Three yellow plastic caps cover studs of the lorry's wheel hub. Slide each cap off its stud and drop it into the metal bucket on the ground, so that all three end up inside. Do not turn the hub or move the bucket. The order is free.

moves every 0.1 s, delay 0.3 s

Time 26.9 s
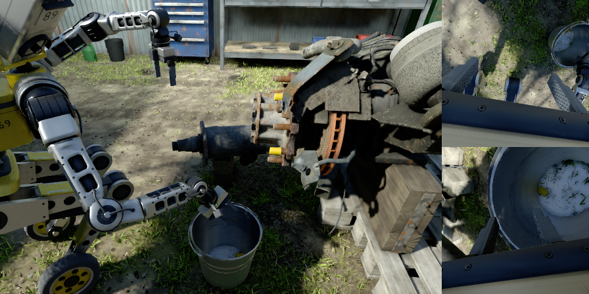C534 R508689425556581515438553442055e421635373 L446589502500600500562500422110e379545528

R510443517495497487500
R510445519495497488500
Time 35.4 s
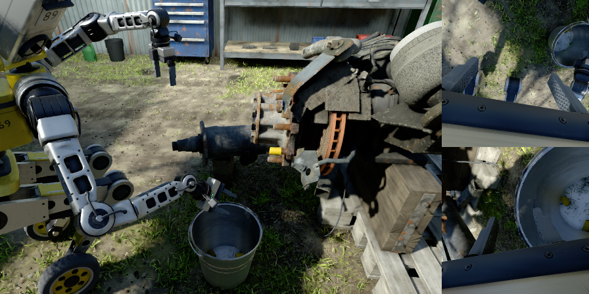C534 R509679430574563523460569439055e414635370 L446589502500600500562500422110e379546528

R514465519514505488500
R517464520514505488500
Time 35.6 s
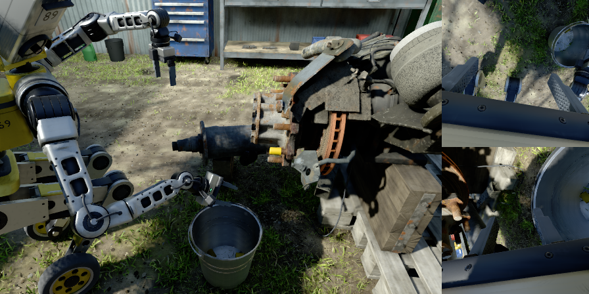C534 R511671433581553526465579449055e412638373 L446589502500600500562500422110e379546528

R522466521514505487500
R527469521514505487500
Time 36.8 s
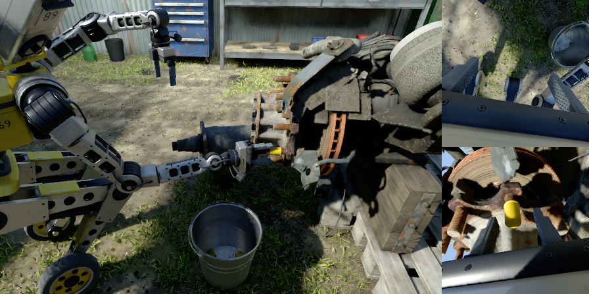C534 R549641455597500523500600500055e427639424 L446589502500600500562500422110e379546528

hold
hold
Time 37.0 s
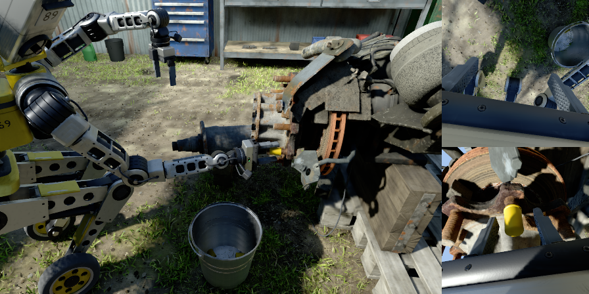C534 R553641456597500523500600500055e430637425 L446589502500600500562500422110e379546528

hold
R500500499500500500460
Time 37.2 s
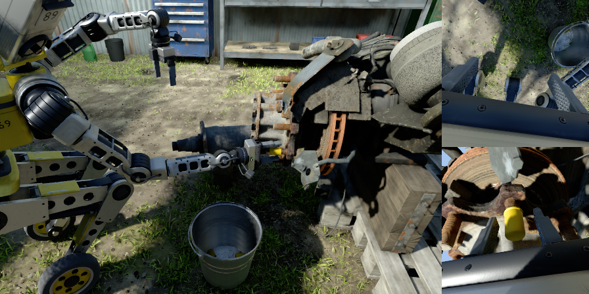C534 R554641456597500523500600500055e431636426 L446589502500600500562500422110e379546528

R500500499500500500460
R500500500500500500460
R500502500500500500472
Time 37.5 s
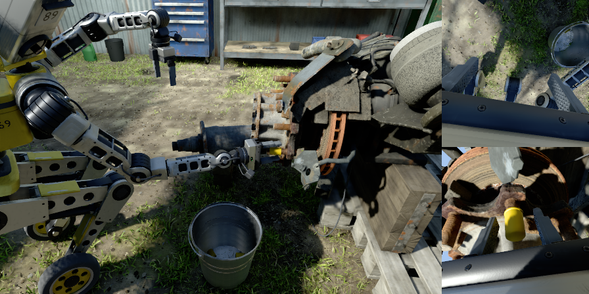C534 R554641456597500523500600500055e431636425 L446589502500600500562500422110e379546528

hold
hold
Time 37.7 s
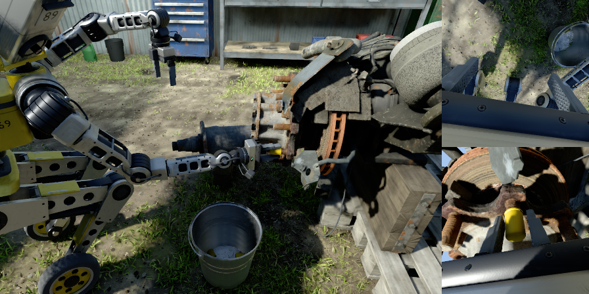C534 R554640456597500523500600500028e431636425 L446589502500600500562500422110e379546528

R498502501
R495502501
R491502501
R488501501
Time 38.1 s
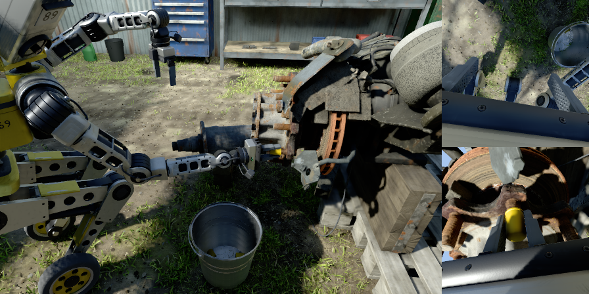C534 R554640456597500523500600500028e431636425 L446589502500600500562500422110e379546528

R487501502
R484501503
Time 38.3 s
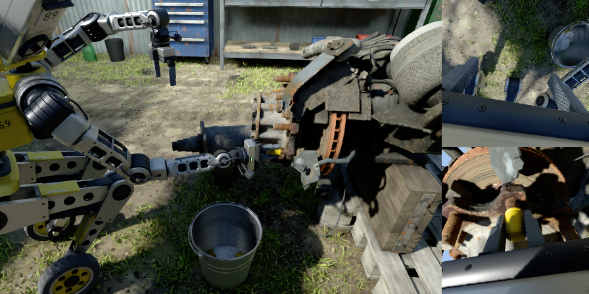C534 R552641456597500523500600500028e429638425 L446589502500600500562500422110e379546528

R481501503
R478501503
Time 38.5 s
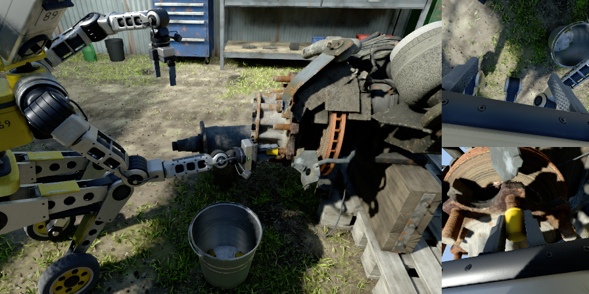C534 R550641456597500523500600500028e427639425 L446589502500600500562500422110e379546528

R475503498499500503500e480512483
R471506491498501508500e482513464
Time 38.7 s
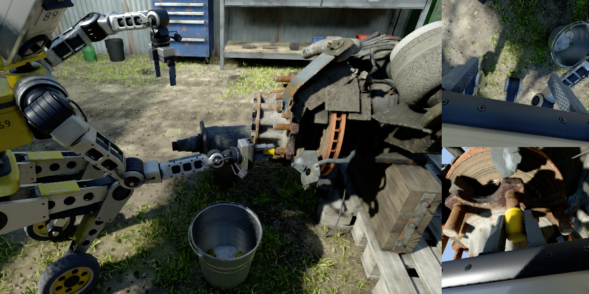C534 R546641457597500523500600500028e423641424 L446589502500600500562500422110e379546528

R466513483497500514500e483512452
R462521478496500517500e483508450
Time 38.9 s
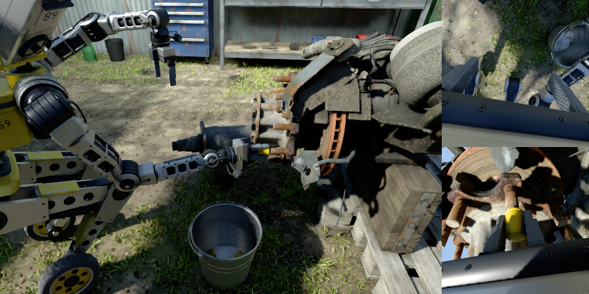C534 R540641457597502523498600499028e418644422 L446589502500600500562500422110e379546528

R463527474496499519500e484503452
R467532471496499520500e486500457
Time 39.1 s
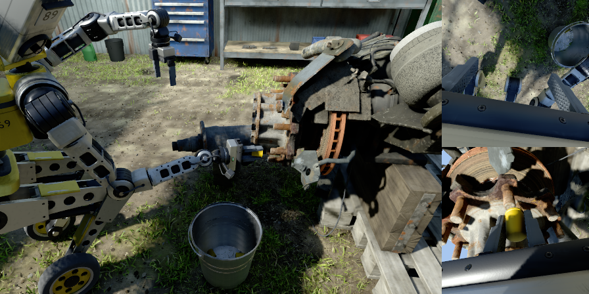C534 R533644453597512522489599497028e415647412 L446589502500600500562500422110e379546528

R471536470495500520500e489497462
R476540470495500519500e493494466
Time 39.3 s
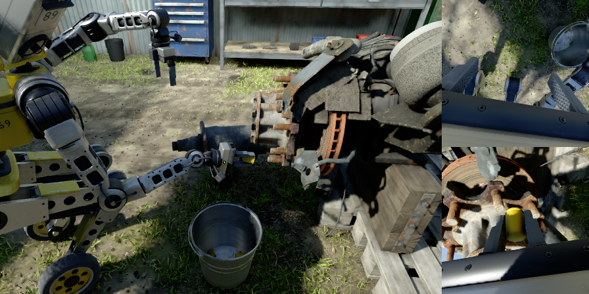C534 R525649448594525522475597494028e411648401 L446589502500600500562500422110e379545528

R480543471496500519500
R483546473496500520500
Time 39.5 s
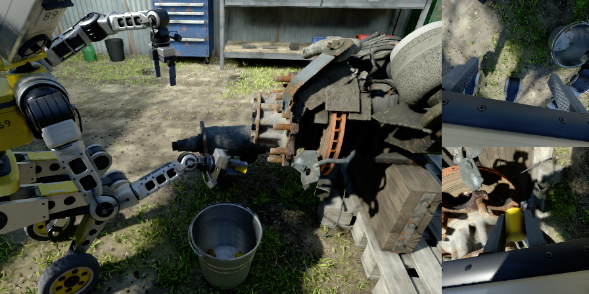C534 R519657441589540521461592491028e409647393 L446589502500600500562500422110e379546528

R486549476495500520500
R489552479495500519500e509494489
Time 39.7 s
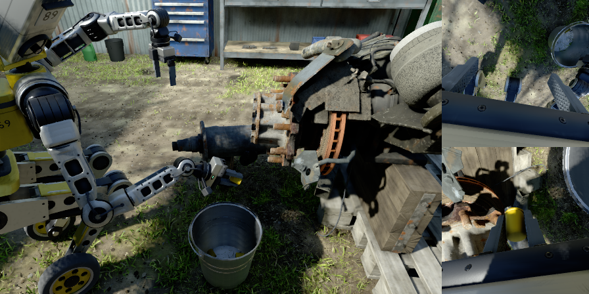C534 R514666435583552520449585488028e407646387 L446589502500600500562500422110e379545528

R490551484496500519500
R493549489496500518500
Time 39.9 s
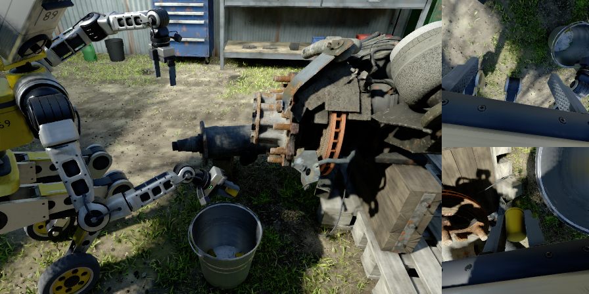C534 R511676430574565518437576485028e408644384 L446589502500600500562500422110e379545528

R495543493496500516500
R496535496497500513500
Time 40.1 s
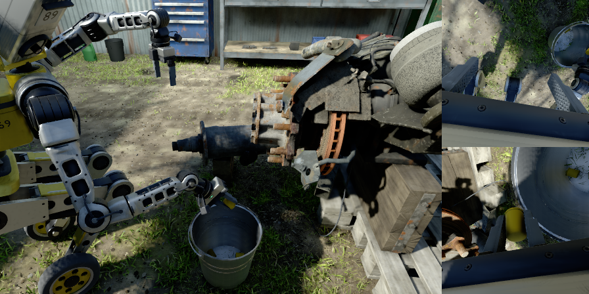C534 R509687426565575515427566482028e410643382 L446589502500600500562500422110e379546528

R497522498498500508500
R499510500
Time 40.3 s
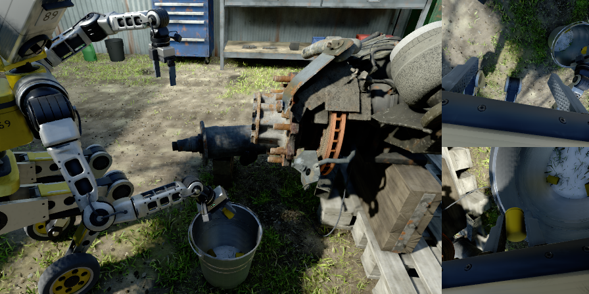C534 R508697424555582513420557481028e414643384 L446589502500600500562500422110e379546528

R499502500500500501500
R500500501
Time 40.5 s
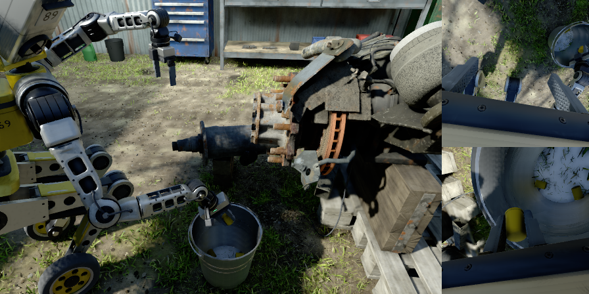C534 R507702424549586511416551480028e416643386 L446589502500600500562500422110e379546528

hold
hold
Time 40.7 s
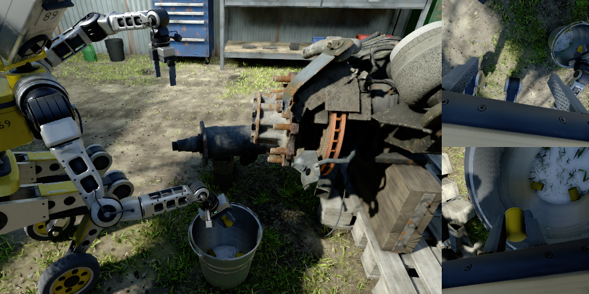C534 R507703424549587511416550480028e416643386 L446589502500600500562500422110e379546528

R500499500500500500527
hold
hold
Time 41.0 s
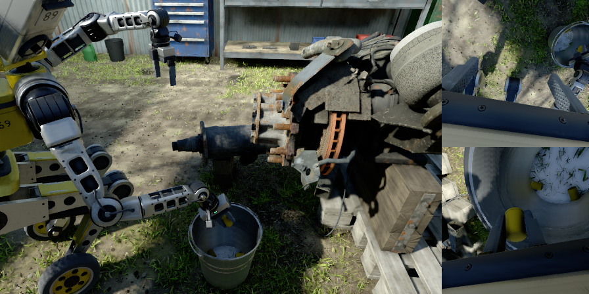C534 R507703424549587511416550480028e416643387 L446589502500600500562500422110e379546528

hold
R500493500
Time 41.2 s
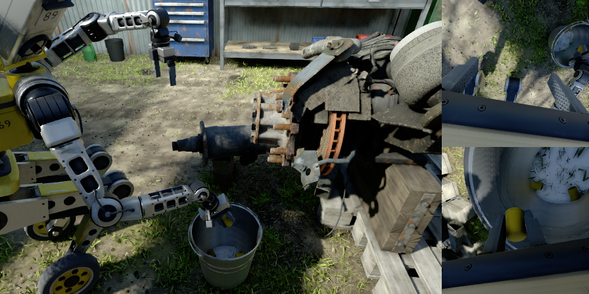C534 R507703424549587511416550480054e416643387 L446589502500600500562500422110e379546528

R500479500e501496491
R500464499
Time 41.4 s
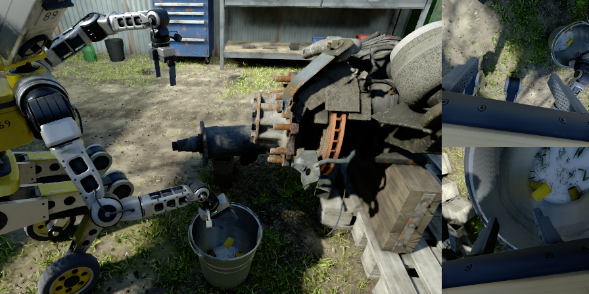C534 R507703424549587511416550480055e416643387 L446589502500600500562500422110e379546528

R500453499
R500449500
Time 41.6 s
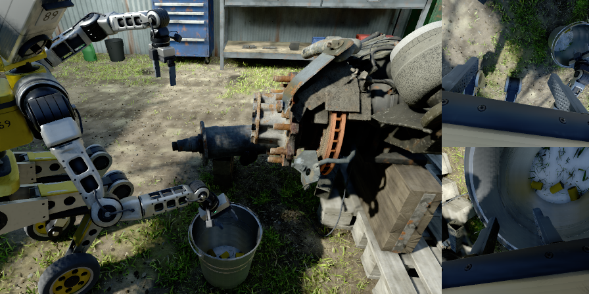C534 R507701424549587511416550480055e416642385 L446589502500600500562500422110e379546528

R501450500
R501457500e510491492
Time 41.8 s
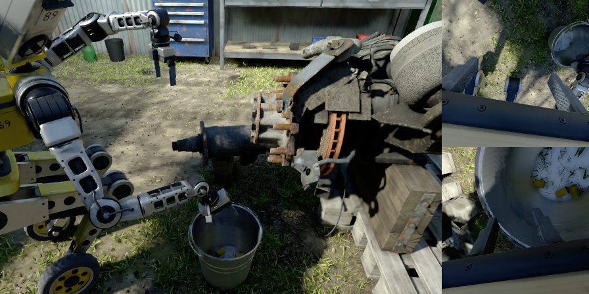C534 R507692424549587511416550480055e417641382 L446589502500600500562500422110e379546528

R500465500
R500477500
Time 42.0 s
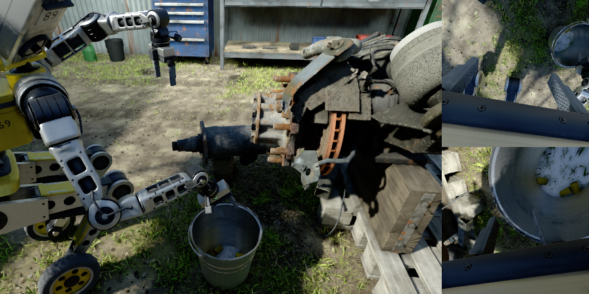C534 R507681424549587511416550480055e419639381 L446589502500600500562500422110e379546528

hold
hold
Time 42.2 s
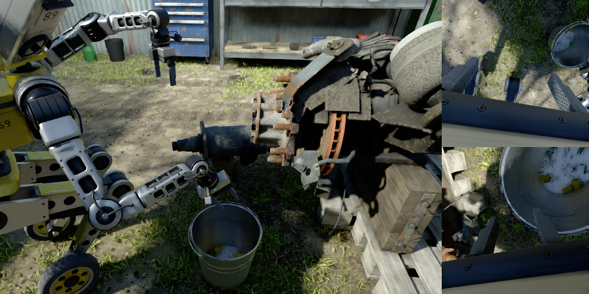C534 R507672424549587511416550480055e421637379 L446589502500600500562500422110e379545528

hold
R500500500
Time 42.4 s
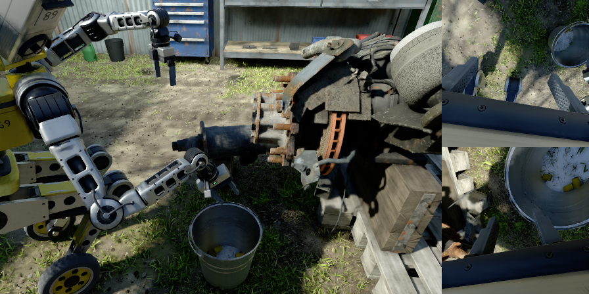C534 R507668424549587512416550480055e422637379 L446589502500600500562500422110e379545528

hold
hold
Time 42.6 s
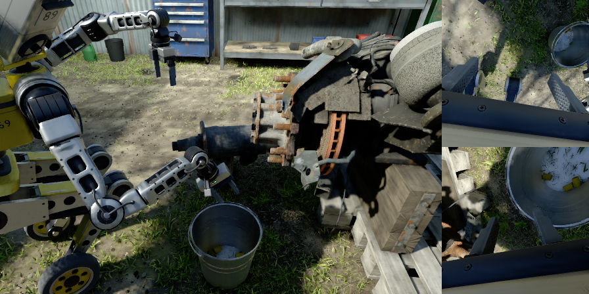C534 R507668424549587511416550480055e422637379 L446589502500600500562500422110e379545528

hold
hold
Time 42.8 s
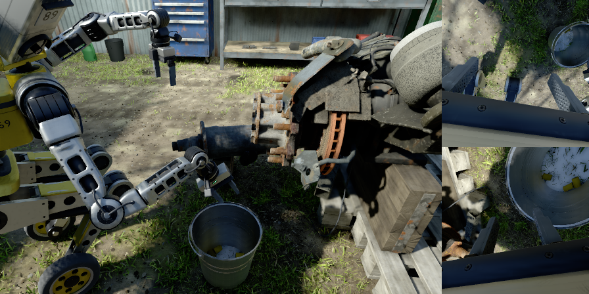C534 R507668424549587511416550480055e422637379 L446589502500600500562500422110e379545528

hold
hold
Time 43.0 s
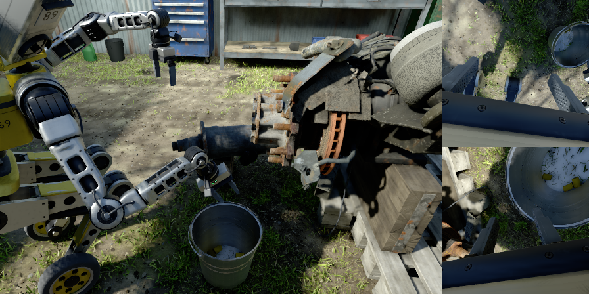C534 R507668424549587511416550480055e422637379 L446589502500600500562500422110e379545528

hold
hold
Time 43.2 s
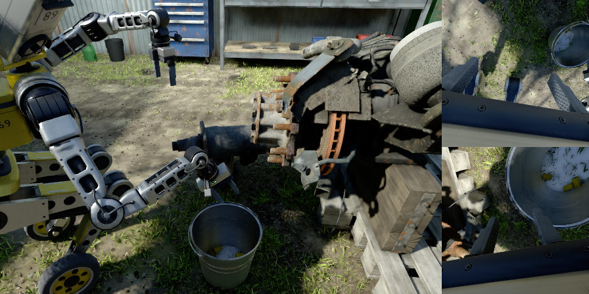C534 R507668424549587511416550480055e422637379 L446589502500600500562500422110e379545528

done
